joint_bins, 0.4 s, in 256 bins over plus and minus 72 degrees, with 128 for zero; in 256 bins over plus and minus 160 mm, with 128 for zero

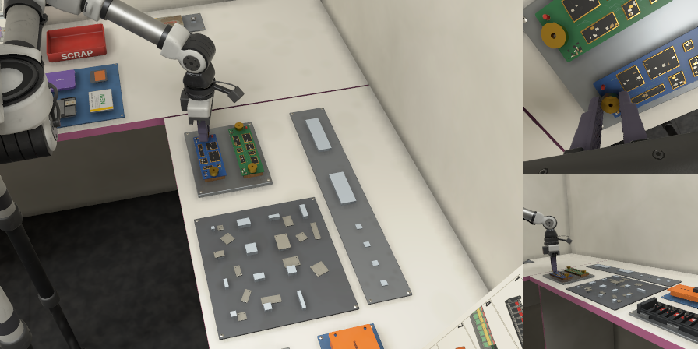R joints -86 105 109 123 86 66 -13, 592 195 35, -1 0 -100, -35 -94 0, 20. Torso joints 663. Base. Camera 389 -861 1018, 21 65 -73, 95 -31 0

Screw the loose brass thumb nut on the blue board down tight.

127 125 126 127 129 131 214 1 128 128 128 128
